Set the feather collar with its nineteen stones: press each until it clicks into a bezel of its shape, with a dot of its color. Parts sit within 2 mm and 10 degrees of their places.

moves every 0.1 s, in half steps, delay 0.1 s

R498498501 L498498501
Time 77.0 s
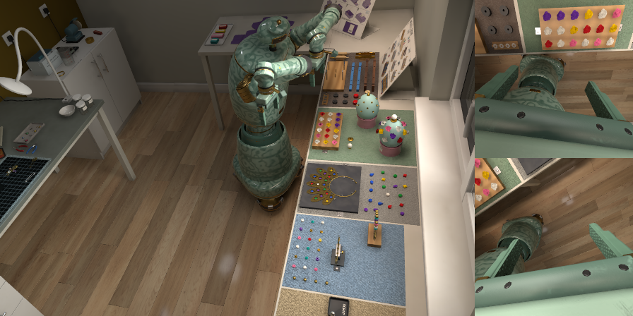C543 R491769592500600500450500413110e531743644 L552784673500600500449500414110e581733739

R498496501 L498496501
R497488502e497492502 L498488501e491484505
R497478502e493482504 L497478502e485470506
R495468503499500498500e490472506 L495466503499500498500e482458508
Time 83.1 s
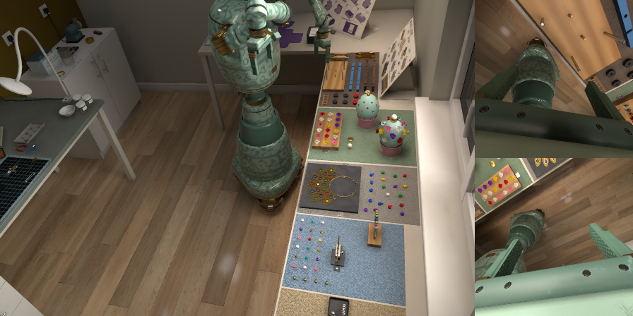C543 R491707593500600500450500413110e515685652 L571818773493598484538488408110e556726844

Re501500502 L465486581515504494500e472434519
L470484567513506495500e482438508
L475484552510506497500e486446504
L480486537508504498500e489462502
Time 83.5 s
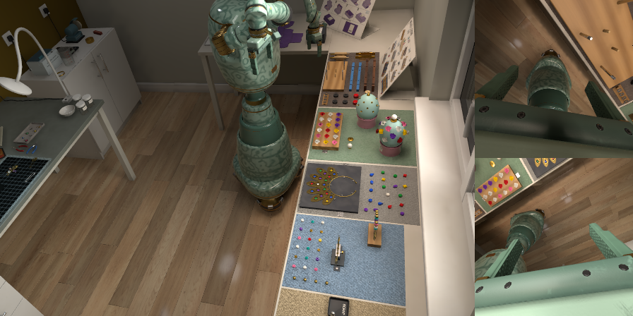C543 R491707593500600500450500413110e515684652 L563815794499600496536496407110e549712848

L485490525506504499500e495476499
L492494514e499482498
L497498506e499494498
hold
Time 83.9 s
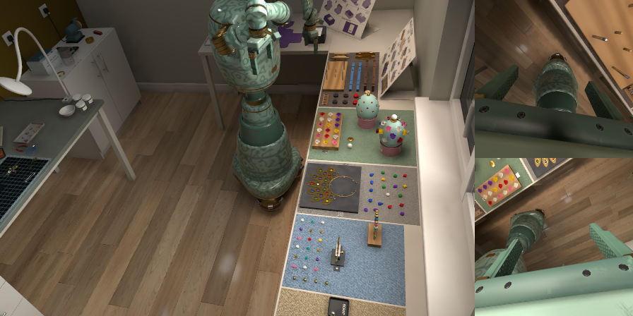C543 R491707593500600500450500413110e515684652 L560813799500600499534499406110e548706848

hold
hold
hold
B502496499
B505489496
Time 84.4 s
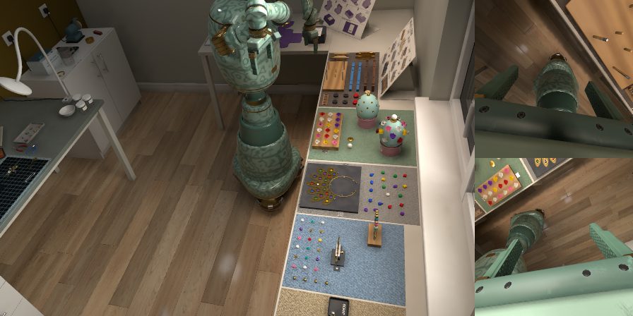C543 R491707593500600500450500413110e515684652 L560813800500600500534500406110e547706848

B508481493
B511473490
B514465487
B517458485
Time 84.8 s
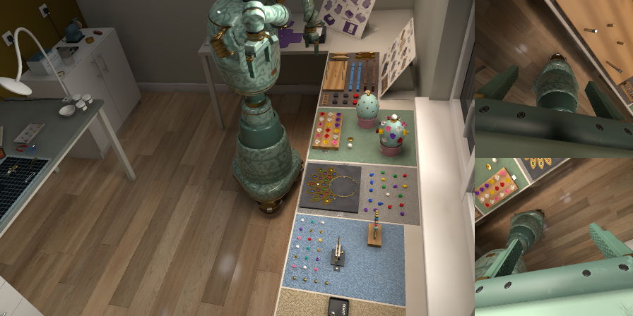C543 R488707585500600500449500414110e512684643 L560813791500600499532499405110e549706839

B519451483
B521446481
B523441478
B525437477
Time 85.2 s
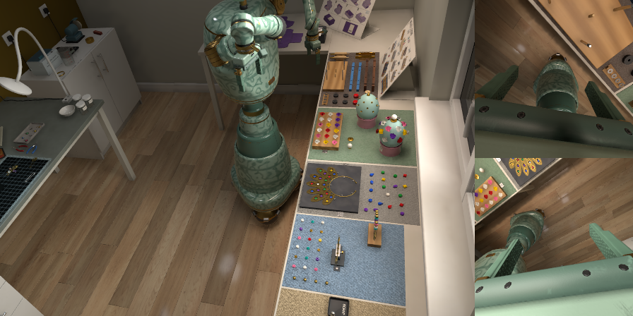C543 R477707564500600500444500417110e504684621 L559813765500600499527499404110e550706815

B526434476
B527433476
L497498499 B527432475
B527431475
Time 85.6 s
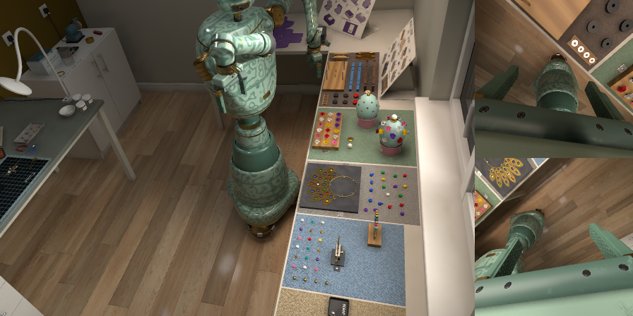C543 R461707534500600500439500421110e491684590 L556813730500600500521500402110e551706780

B526432476
B526435477
B525438478
B523442479
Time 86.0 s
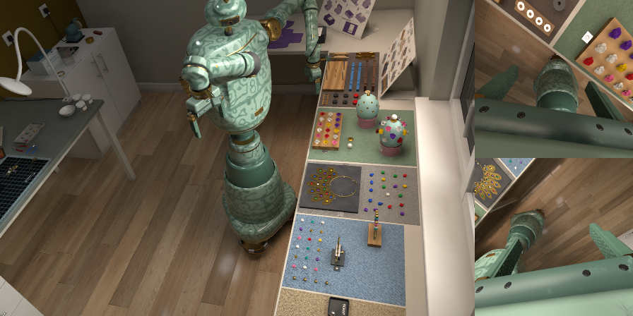C543 R441707505500600500433500425110e476684559 L550813694500600500514500401110e548706745

L501500502 B521447481
B519453483
B516459485
B513466487
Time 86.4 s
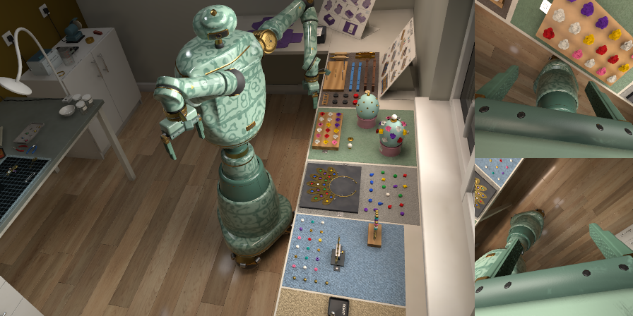C543 R424707483500600500429500429110e462684535 L544813666500600500508500400110e545706716

B511474490
L499500503500500500500 B508482494
B504491497
B502497498
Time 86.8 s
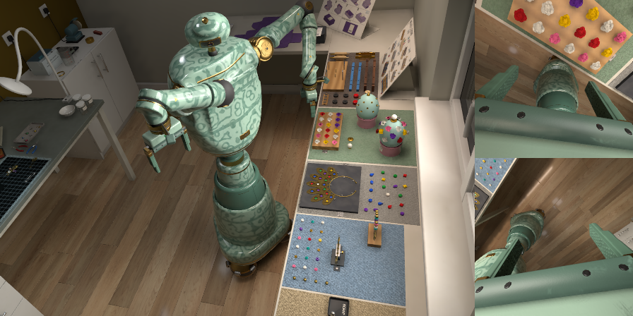C543 R415707472500600500427500431110e454684523 L540813651500600500505500400110e543706702

B503499497
B506497495
B511495493
B515494490
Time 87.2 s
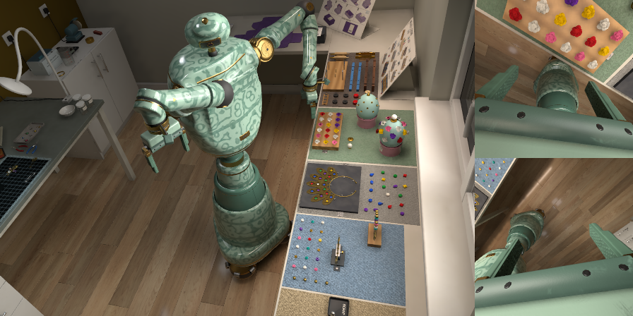C543 R414706472500600500427500432110e454684521 L541813649500600500504500400110e543706699

B518492488
B521491485
B524490483
B526489481
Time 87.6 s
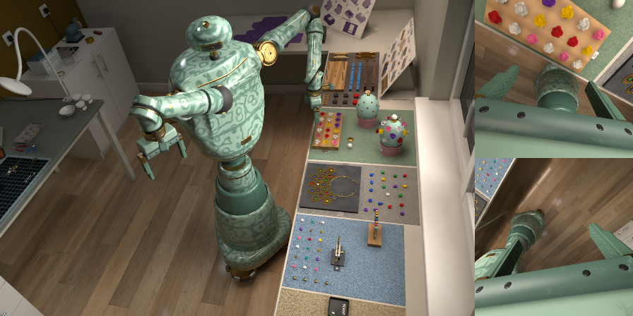C543 R412707466500600500425500434110e453684513 L544813639500600500501500400110e549706688

B528487480
B530486479
B532486478
B533486477
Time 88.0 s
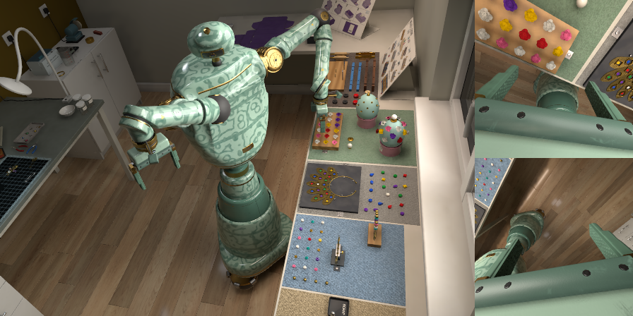C543 R407707454500600500421500439110e451684500 L549813619500600500495500400110e557706669

B533485476
B533485476
B533485477
B532486478
